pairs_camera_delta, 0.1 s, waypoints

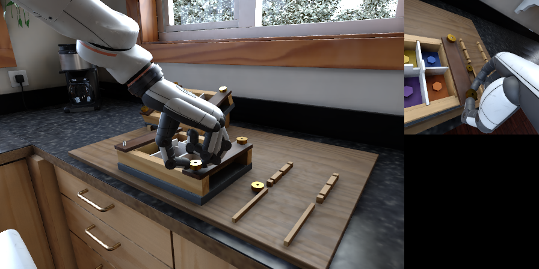R -13 72 546, 3 94 33, 99 -7 12, 8, tips 24 46 154, 25 87 156, 9 64 89, -14 61 80, -31 59 72. Base. Camera 334, -3 -94 -33

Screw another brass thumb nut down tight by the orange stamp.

position x=+0 y=+0 z=+0 rotation rx=-0.2 ry=-0.2 rz=-0.3 grip=-8 thumb thumb_x=+2 thumb_y=+16 thumb_z=-7 index index_x=+3 index_y=-16 index_z=-8 middle middle_x=+0 middle_y=+0 middle_z=+0 ring ring_x=+0 ring_y=+0 ring_z=+0 little little_x=+1 little_y=-1 little_z=+1 | base forward=+0 left=+0 turn_left=+0.0
